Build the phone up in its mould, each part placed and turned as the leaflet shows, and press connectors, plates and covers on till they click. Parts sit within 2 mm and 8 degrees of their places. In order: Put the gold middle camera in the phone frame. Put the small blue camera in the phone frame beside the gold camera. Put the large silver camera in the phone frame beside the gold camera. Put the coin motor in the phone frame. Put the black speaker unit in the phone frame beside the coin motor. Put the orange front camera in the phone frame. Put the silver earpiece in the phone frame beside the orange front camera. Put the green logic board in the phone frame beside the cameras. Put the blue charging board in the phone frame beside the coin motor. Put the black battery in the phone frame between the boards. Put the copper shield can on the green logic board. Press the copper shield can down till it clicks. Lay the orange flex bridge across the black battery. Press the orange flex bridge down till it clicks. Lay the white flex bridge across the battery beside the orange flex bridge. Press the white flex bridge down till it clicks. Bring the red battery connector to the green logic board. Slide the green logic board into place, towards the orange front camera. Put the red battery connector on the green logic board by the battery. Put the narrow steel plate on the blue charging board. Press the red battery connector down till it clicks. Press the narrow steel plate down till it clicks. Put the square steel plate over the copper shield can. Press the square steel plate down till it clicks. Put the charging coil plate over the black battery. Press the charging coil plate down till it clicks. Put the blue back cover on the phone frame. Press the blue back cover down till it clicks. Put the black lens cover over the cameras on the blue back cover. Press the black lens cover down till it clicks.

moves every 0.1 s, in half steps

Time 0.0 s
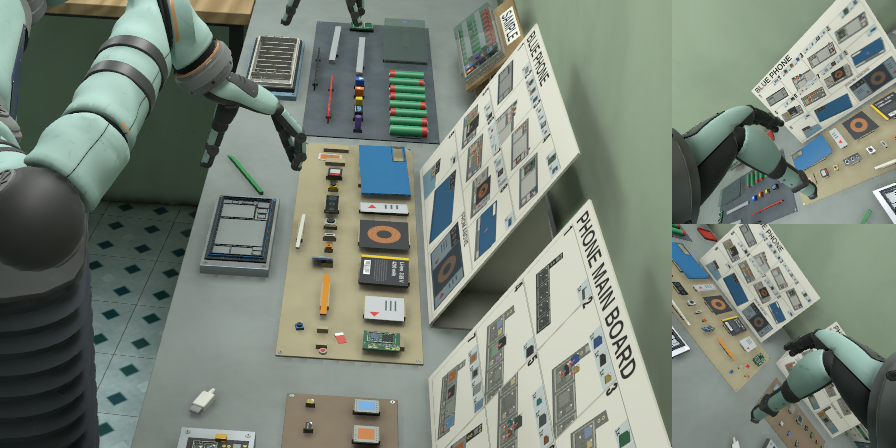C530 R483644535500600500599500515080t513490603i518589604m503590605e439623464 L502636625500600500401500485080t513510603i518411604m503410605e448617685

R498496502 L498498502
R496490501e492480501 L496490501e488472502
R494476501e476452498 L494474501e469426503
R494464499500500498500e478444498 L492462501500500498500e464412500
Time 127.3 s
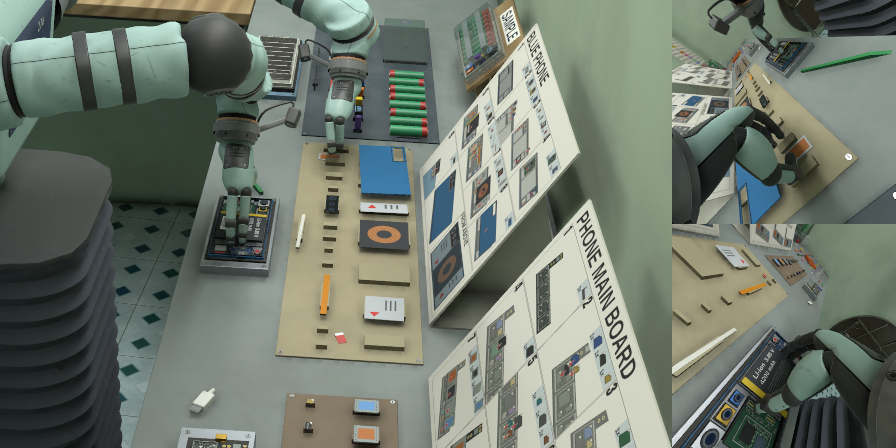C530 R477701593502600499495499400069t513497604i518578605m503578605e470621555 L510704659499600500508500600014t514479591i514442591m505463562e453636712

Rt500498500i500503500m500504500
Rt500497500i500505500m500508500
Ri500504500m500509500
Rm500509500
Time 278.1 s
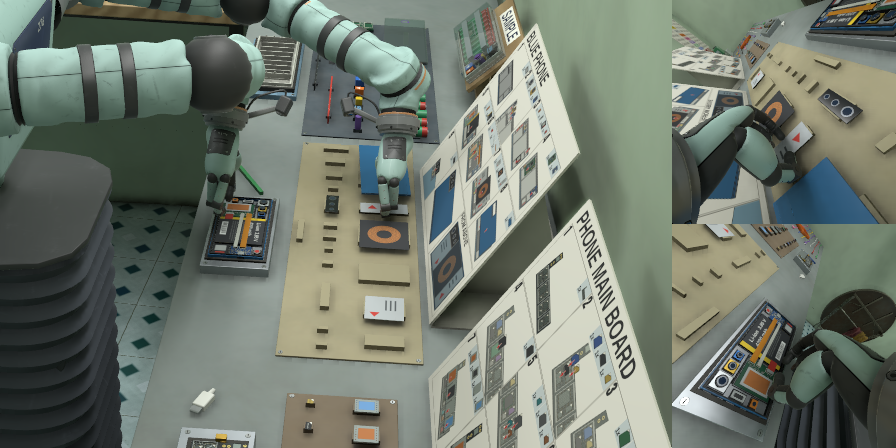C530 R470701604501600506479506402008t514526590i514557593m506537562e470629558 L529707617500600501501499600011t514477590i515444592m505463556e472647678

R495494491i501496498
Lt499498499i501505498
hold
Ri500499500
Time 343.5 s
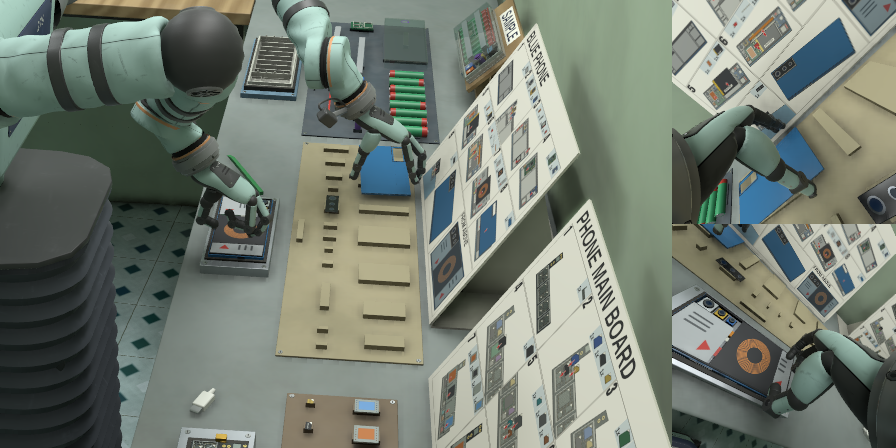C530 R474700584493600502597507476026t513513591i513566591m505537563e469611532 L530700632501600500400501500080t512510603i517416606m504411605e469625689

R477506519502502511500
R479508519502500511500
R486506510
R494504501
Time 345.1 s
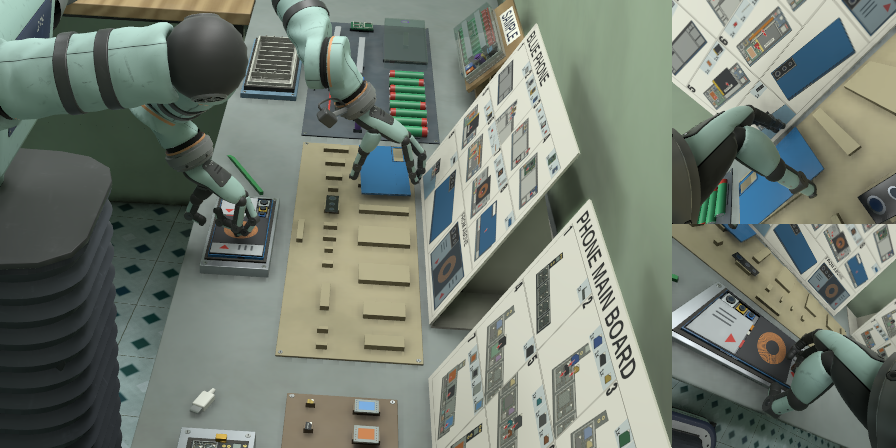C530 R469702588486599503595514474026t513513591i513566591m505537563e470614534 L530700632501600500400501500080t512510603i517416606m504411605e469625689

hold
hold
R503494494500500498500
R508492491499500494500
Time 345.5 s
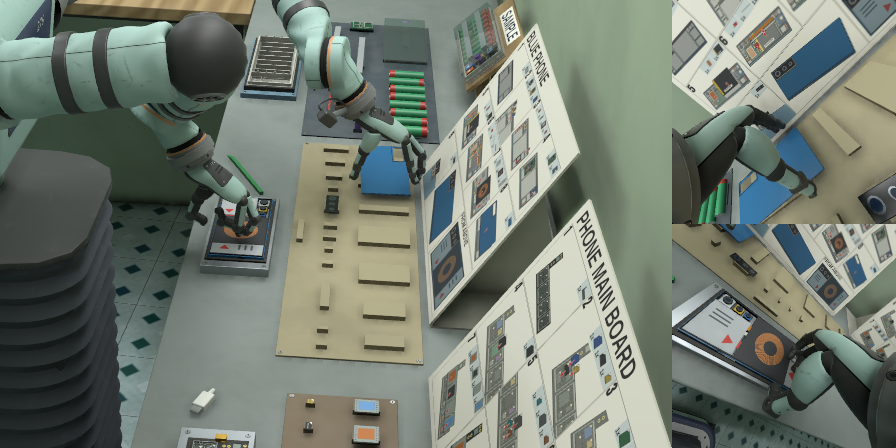C530 R470701587487599503596513474026t513513591i513566591m505537563e469613533 L530700632501600500400501500080t512510603i517416606m504411605e469625689

R513490484497500491500
R517490480498500489500
R515492484497500491500
R510492489499500494500
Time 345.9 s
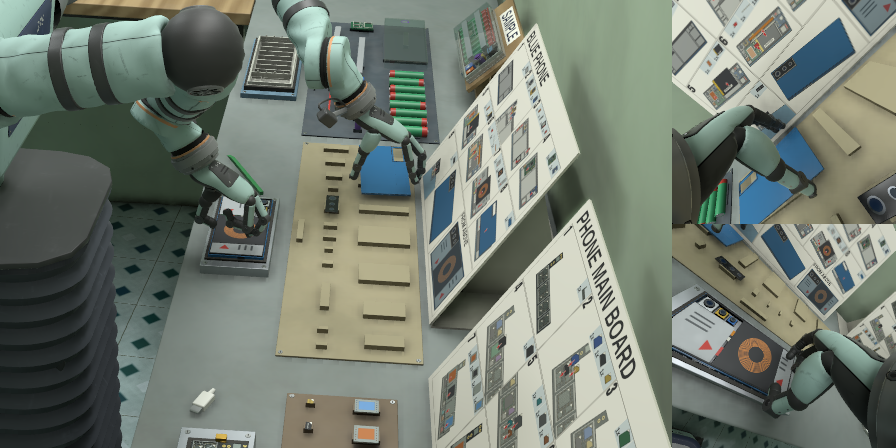C530 R474700584494600501596506474026t513513591i513566591m505537563e469611532 L530700632501600500400501500080t512510603i517416606m504411605e469625689

hold
hold
hold
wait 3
R489502506501500504500
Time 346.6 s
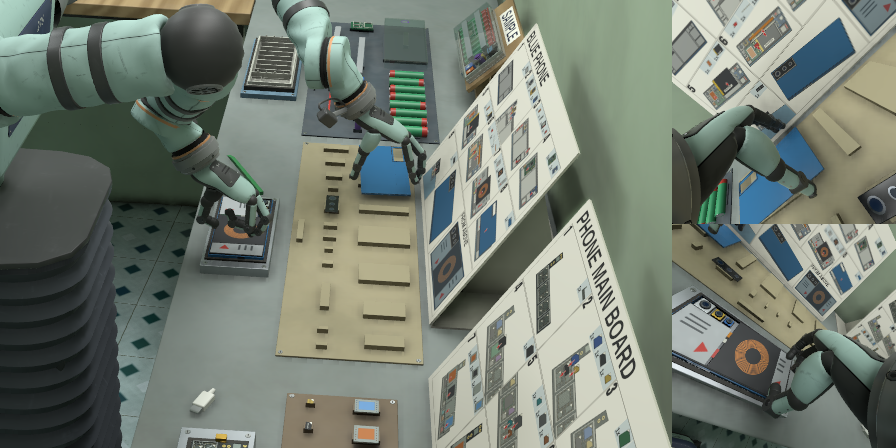C530 R474700584494600501596506474026t513513591i513566591m505537563e469610532 L530700632501600500400501500080t512510603i517416606m504411605e469625689

R479508515503500509500
R476510521502500511500
R479508519502498511500
R486506510
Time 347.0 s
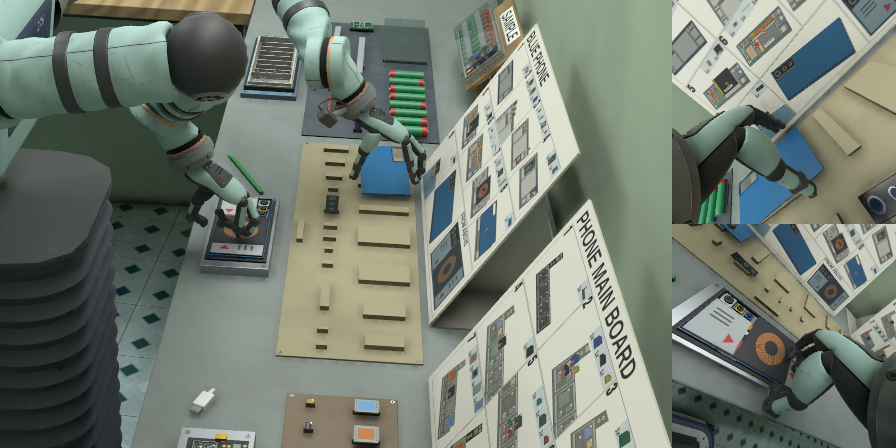C530 R470702588487599503596514475026t513513591i513566591m505537563e470613534 L530700632501600500400501500080t512510603i517416606m504411605e469625689

R495504503
R498502498
R498500498
R498500500500502500500
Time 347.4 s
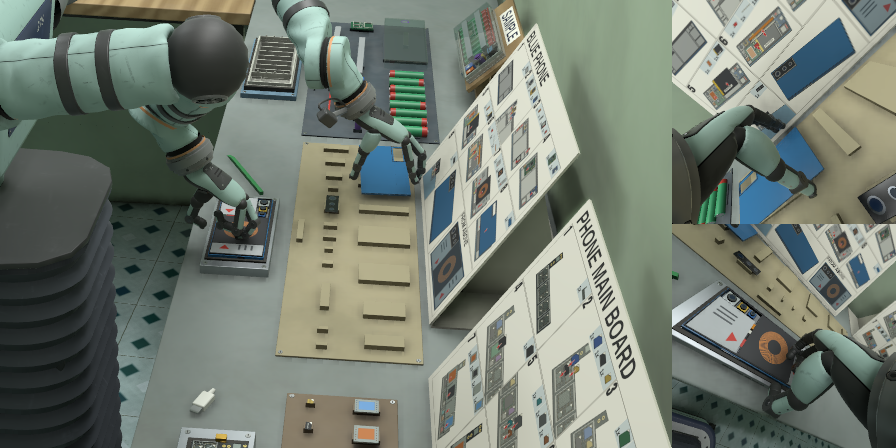C530 R470703588487599503596514475026t513513591i513566591m505537563e470614534 L530700632501600500400501500080t512510603i517416606m504411605e469625689

R496500499500504500500
hold
hold
R498496498
R498494498
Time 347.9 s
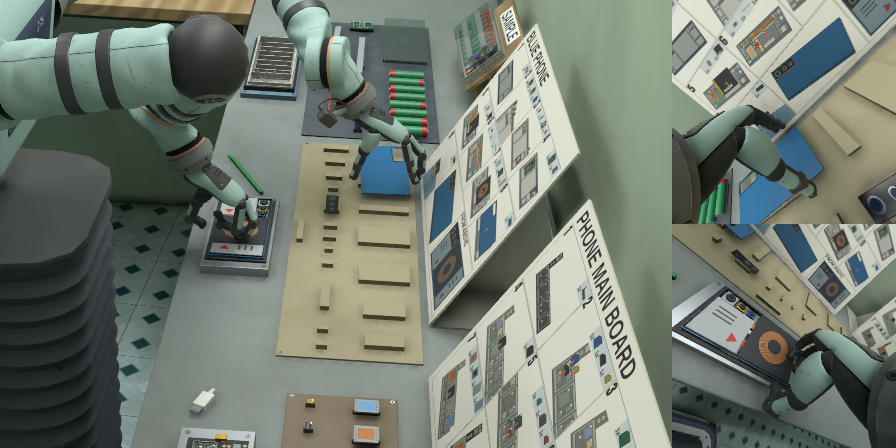C530 R470703588487599503595514473026t513513591i513566591m505537563e470614535 L530700632501600500400501500080t512510603i517416606m504411605e469625689

R498492500
R496490499
hold
hold
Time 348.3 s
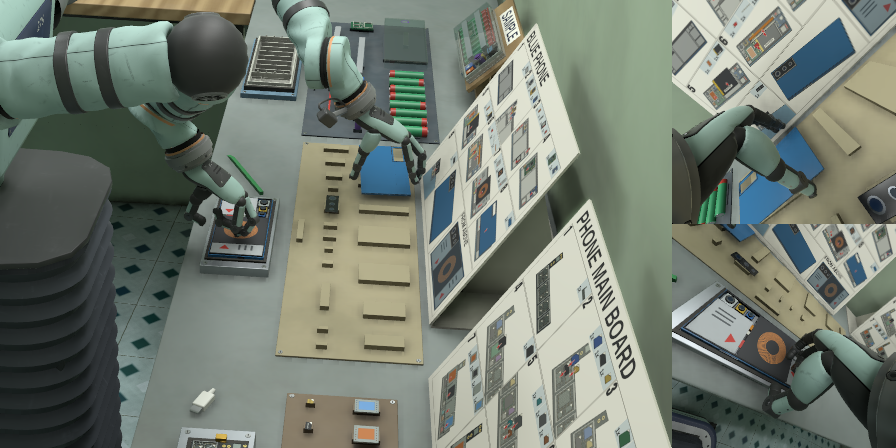C530 R469702588487599503595514473026t513513591i513566591m505537563e470613534 L530700632501600500400501500080t512510603i517416606m504411605e469625689

R498496500
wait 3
R503496494500500498500
R508494489499500494500
R513490484497500491500
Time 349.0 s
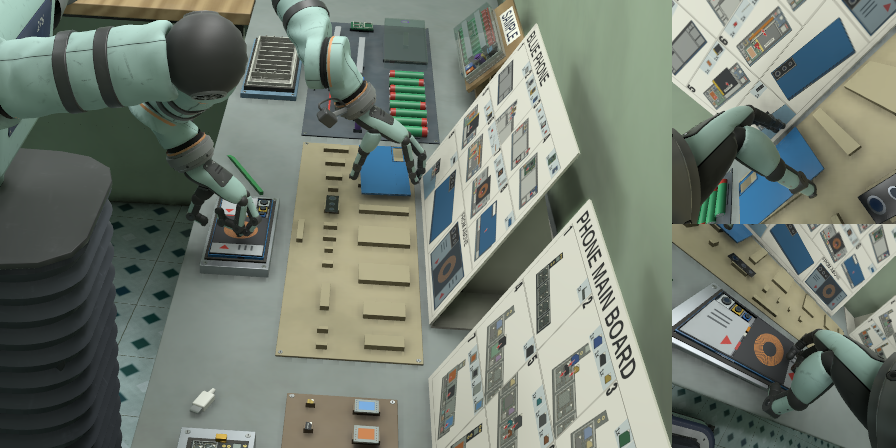C530 R471701587489599503596512473026t513513591i513566591m505537563e469613534 L530700632501600500400501500080t512510603i517416606m504411605e469625689

R517488480498500489500
R515490482497500491500
R508492489
R503496494498500498500
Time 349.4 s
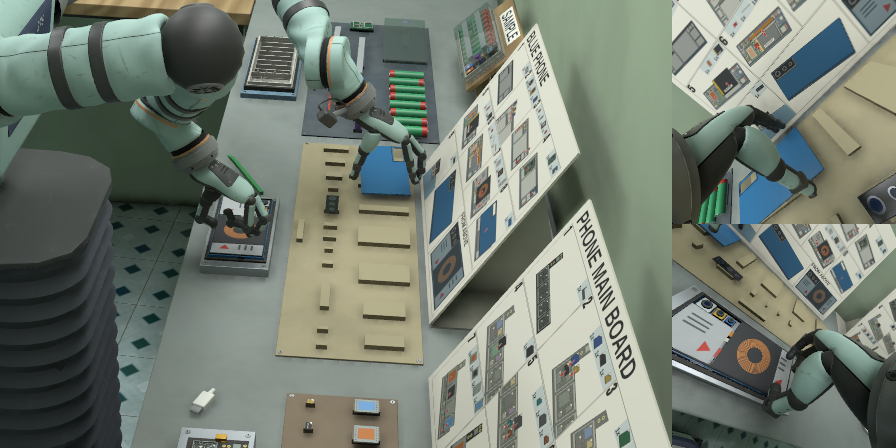C530 R474700584494600501596506473026t513513591i513566591m505537563e469610532 L530700632501600500400501500080t512510603i517416606m504411605e469625689

hold
hold
hold
hold
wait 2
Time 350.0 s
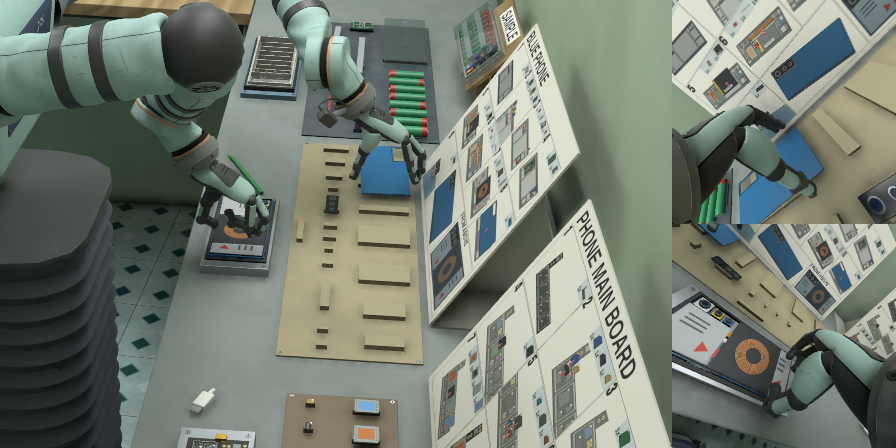C530 R474700584495600501596505473026t513513591i513566591m505537563e469610533 L530700632501600500400501500080t512510603i517416606m504411605e469625689

R489502518501500504500
R482506538505500509500
R479508545505500509500e508528524
R479508541505502509500
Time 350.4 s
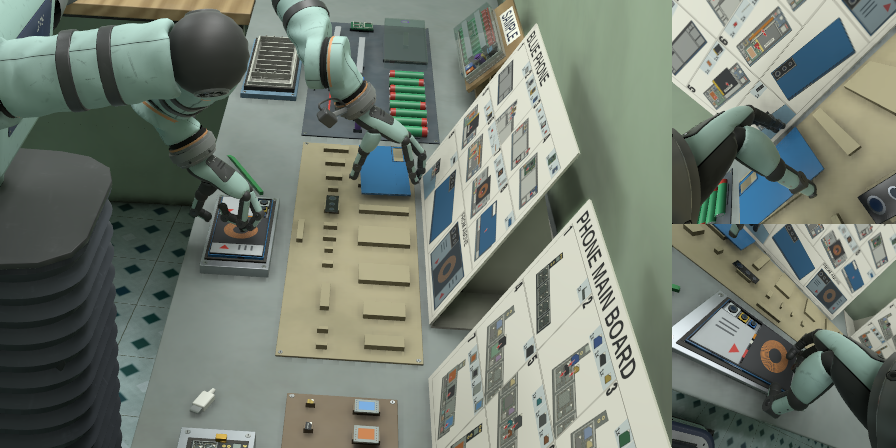C530 R471702592489599503596512473026t513513591i513566591m505537563e470613537 L530700632501600500400501500080t512510603i517416606m504411605e469625689

R488506526503502507500
R495504507
hold
R498500498
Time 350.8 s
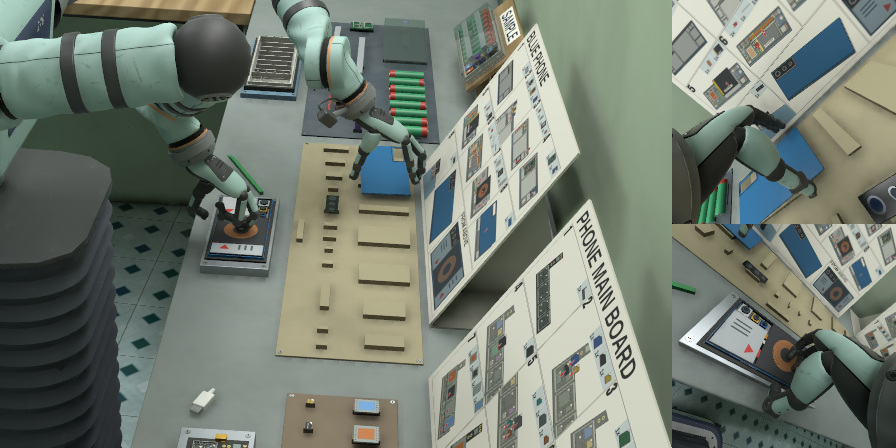C530 R470703594487599504595514472026t513513591i513566591m505537563e470616539 L530700632501600500400501500080t512510603i517416606m504411605e469625689

hold
hold
R500498502
hold
hold
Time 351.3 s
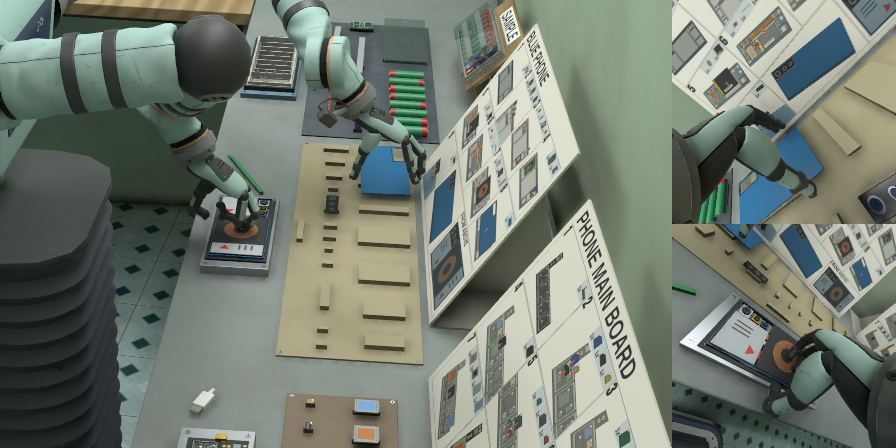C530 R470703594487599504595514472026t513513591i513566591m505537563e470616540 L530700632501600500400501500080t512510603i517416606m504411605e469625689

hold
R502494488500498498500
R506490477499500494500
R512486463497500491500
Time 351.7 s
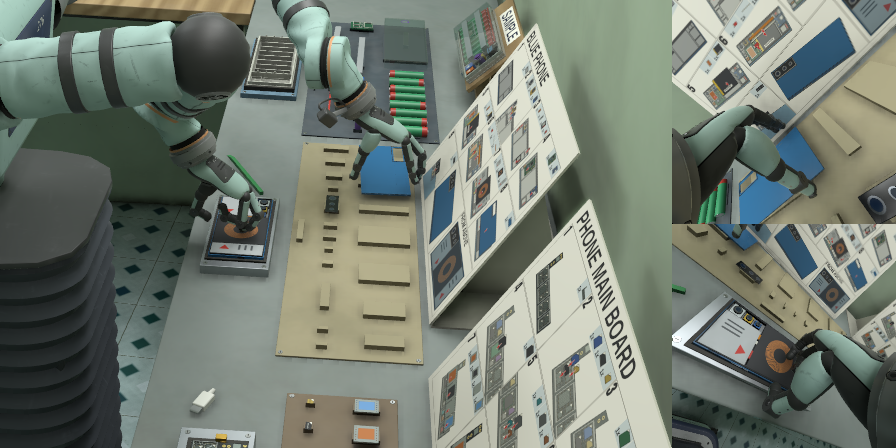C530 R471702591490599503596511472026t513513591i513566591m505537563e470615538 L530700632501600500400501500080t512510603i517416606m504411605e469625689

R515484456496500489500
R512484463497500491500
R506488475499500496500
R502494488498500498500
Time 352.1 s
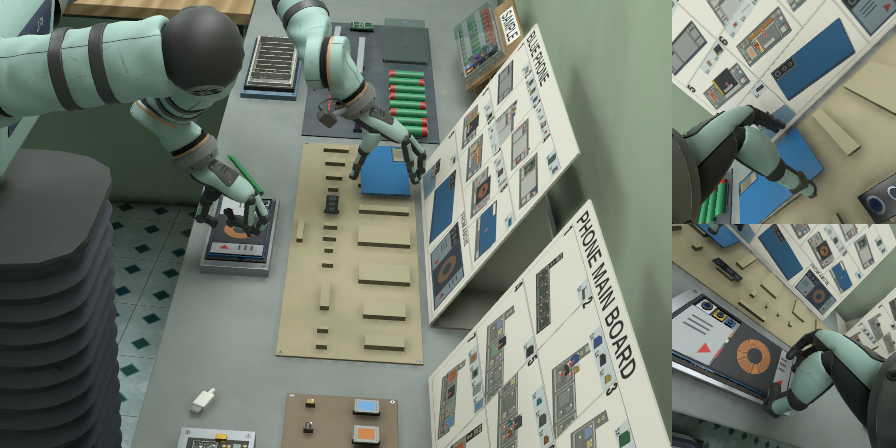C530 R474700584495600502596506473026t513513591i513566591m505537563e469611532 L530700632501600500400501500080t512510603i517416606m504411605e469625689

hold
hold
hold
hold
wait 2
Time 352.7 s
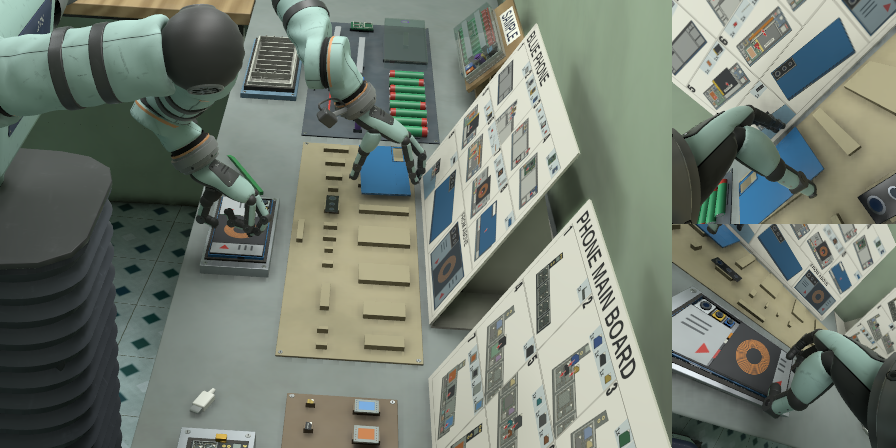C530 R474700584495600501596505473026t513513591i513566591m505537563e469610532 L530700632501600500400501500080t512510603i517416606m504411605e469625689

hold
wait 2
R481506495503500509500
R467516493505500517500
R477514494504500513500
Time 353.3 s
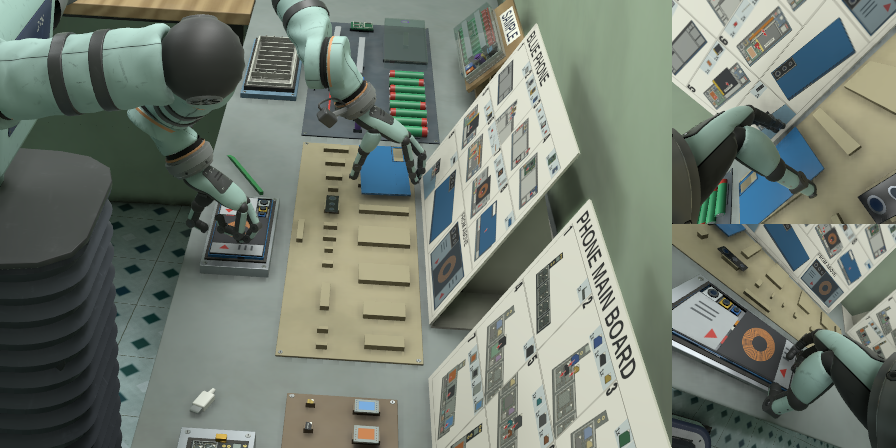C530 R471702584489599503595512473026t513513591i513566591m505537563e469613530 L530700632501600500400501500080t512510603i517416606m504411605e469625689

R490506496
R496502499
R498502500
R498500500
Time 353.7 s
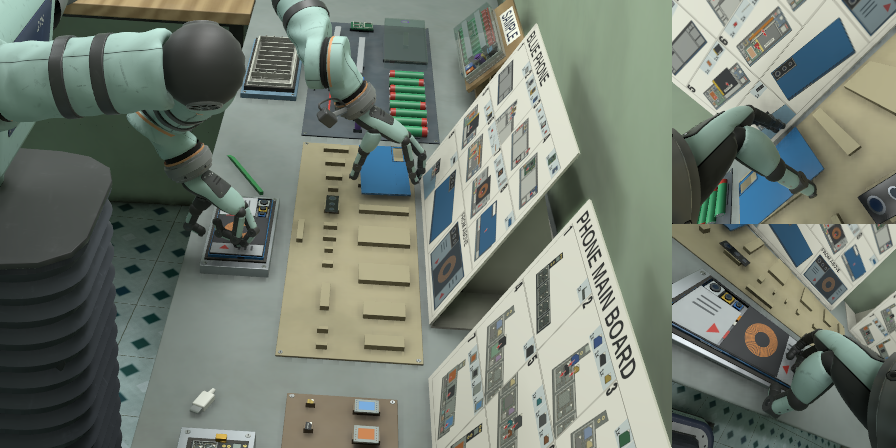C530 R470703583487599504595514473025t513513591i513566591m505537563e469614530 L530700632501600500400501500080t512510603i517416606m504411605e469625689

R498498502
R497498504
hold
R500498502
